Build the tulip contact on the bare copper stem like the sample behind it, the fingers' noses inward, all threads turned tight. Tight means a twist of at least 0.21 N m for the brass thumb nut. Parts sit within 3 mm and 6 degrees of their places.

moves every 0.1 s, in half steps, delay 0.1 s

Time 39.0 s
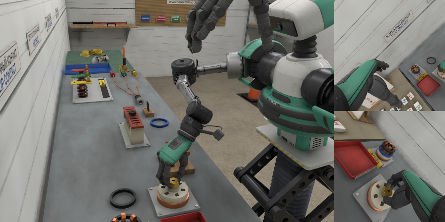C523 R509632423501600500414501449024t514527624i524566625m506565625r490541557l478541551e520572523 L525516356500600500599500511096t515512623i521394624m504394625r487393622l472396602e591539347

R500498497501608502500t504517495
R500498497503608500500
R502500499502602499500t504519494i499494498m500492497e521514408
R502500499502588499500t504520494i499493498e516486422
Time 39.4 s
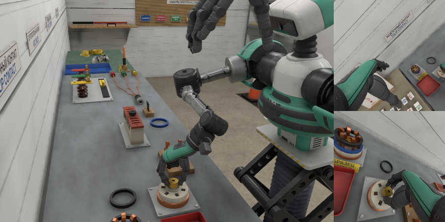C523 R509632423501600499403501525024t514527624i523566625m506565625r490542556l478541551e522578504 L525516356500600500599500511096t515512623i521394624m504394625r487393622l472396602e591539347

R500498500503564500500t502511497i500496499m500495498e512472441
R500496500503532500500t500501500i500499500m500499500
R499496498502496499500t500498500i500501500m500501500e496472495
R499496498502460499500t501498500m500501500e485462523
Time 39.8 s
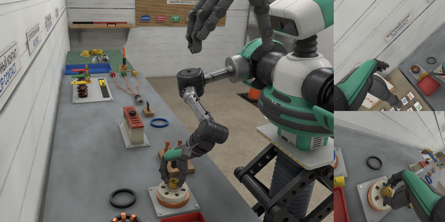C523 R509632423499600499419500558026t513526624i523567625m505567626r490542556l478541551e524575493 L525516356500600500599500511096t515512623i521394624m504394625r487393622l472396602e591539347

R500496500502430499500t501498500i500502500m500501500
R501498502502410499500t501498500i500503500m500502500
R501498502500398500500t501494500i500507500m500508499r500498502l500499502
R500498503500394500500r500498506l500499503
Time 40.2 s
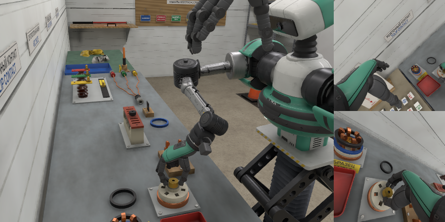C523 R509631422500600500400500507031t514523624i523570625m505569626r490542556l478541551e520568502 L525516356500600500599500511096t515512623i521394624m504394625r487393622l472396602e591539347

R500498503501394502500m501505500l501497504
R500498503500396500500l501499505e500482582
R500500500500398500500m501500500r500500502
R498500501500404500500r500500502l500500503
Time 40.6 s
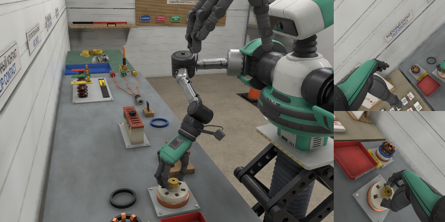C523 R509631423500600501425501434042t515519624i523575625m506576625r490540562l479539557e519564521 L525516356500600500599500511096t515512623i521394624m504394625r487393622l472396602e591539347

R498500501500412500500r500500502e503480529
R497498500499420498500r500500502l500500502
R497498500499426498500r500500502
R496500501499426498500
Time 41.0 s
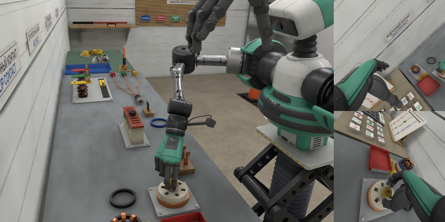C523 R509631423500600501480501402042t515518624i523575625m507575625r490540565l478539559e519561528 L525516356500600500599500511096t515512623i521394624m504394625r487393622l472396602e591539347

R497500500500422500500e501556486
R500500500500418500500e503568469
R501502502502410499500
R500500500500400500500
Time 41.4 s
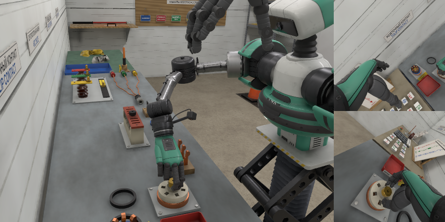C523 R508631423500600501538501408042t515518624i523575625m507575625r490540566l478539560e520570525 L525516356500600500599500511096t515512623i521394624m504394625r487393622l472396602e591539347

R502500499500396500500
R502500499500394500500t500501500i500501500
R502500499501402502500t501502500e515488392
R500500500501414502500t501509499i500497500m499496500r500500499l501500499
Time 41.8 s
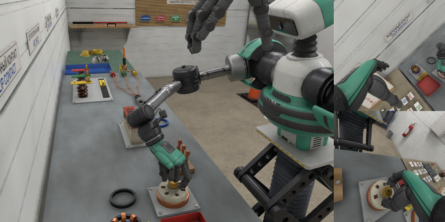C523 R509631423501600500592499460042t515519624i523575625m507575625r490540566l478539560e521575505 L525516356500600500599500511096t515512623i521394624m504394625r487393622l472396602e591539347

R500498503501442502500t500502500i500498500m500498500r500500501l501500500
R501498502501474502500t500505499i500498500m500498499r501500500l500500499
R498500501t500497500m500500501r500500501l500499500
Rm500500501l500499500
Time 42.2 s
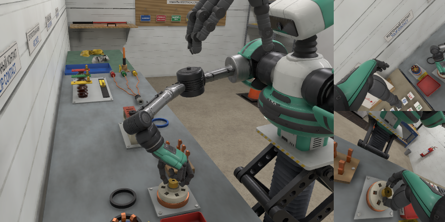C523 R509631423501600500600499494034t515524624i523573625m506572624r490540566l479539559e524573491 L525516356500600500599500511096t515512623i521394624m504394625r487393622l472396602e591539347

Rt500498501i500501501m500501501l500500501
Rt500503501i500495501m500495500
R500500500t500504500i500494500
R498502501t500505500i500494500m500494500
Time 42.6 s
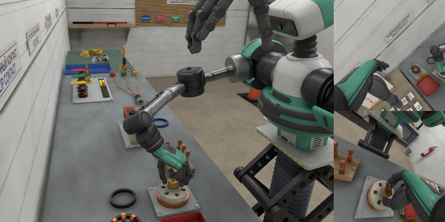C523 R508631423500600500600500494033t515523625i523571626m506570626r490540566l478539560e524573491 L525516356500600500599500511096t515512623i521394624m504394625r487393622l472396602e591539347

Rt500505500i500495500m500495500
R500502500498520501500i500499500m500499500
R500500500500550503500t501510497i500494498m500494497r500500498l501500498
R498500501500576500500t502521493i499490496m499490495r500500497l501500497e480506586
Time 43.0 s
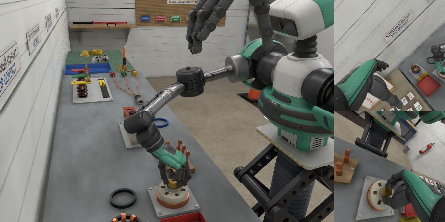C523 R508632423499600500599501483026t515526625i524567626m506567626r490540566l478539560e523573493 L525516356500600500599500511096t515512623i521394624m504394625r487393622l472396602e591539347

R498500501499594498500t503522492i498489496m499488495r500500497
R498498501499604498500t503522493i498488497r500500497l501500497e488498608
R500498500498606501500t503523492i498486496m500487495r500500497
R500498500498600501500t503525491i498485496m500486495r500500497l501500498
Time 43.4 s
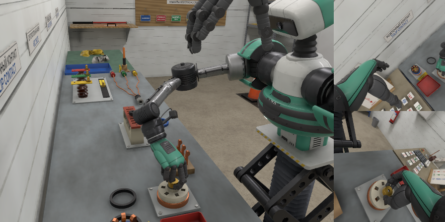C523 R508632423500600502564501423023t515529624i524567625m506566625r490540562l479539556e520574513 L525516356500600500599500511096t515512623i521394624m504394625r487393622l472396602e591539347

R499496498497592500500t503524492m500487496r500500497l500500498e501470564
R499496498497586500500t503523492i498487496m500489496l500500498
R499498498499582498500t502521493i498489497m500490496r500501497l500500498
R500498500499580498500t502518495i498491498m500492497l500501498e500484513
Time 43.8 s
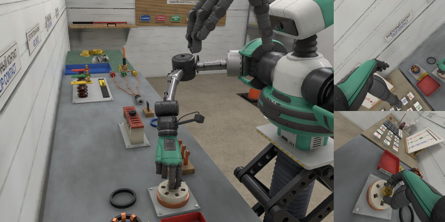C523 R509632423500600501502501400023t515528624i525566625m506565625r490540559l479539554e520568527 L525516356500600500599500511096t515512623i521394624m504394625r487393622l472396602e591539347

R500498500499582498500t502514496i498493498m500494498r500501498
R499498498500586500500t502512497i498493498m500495498r500501498l500501499
R499498498500592500500t502511497i498494498l500501499
R499498498500600500500t502510497m500495498r500501499l500501499
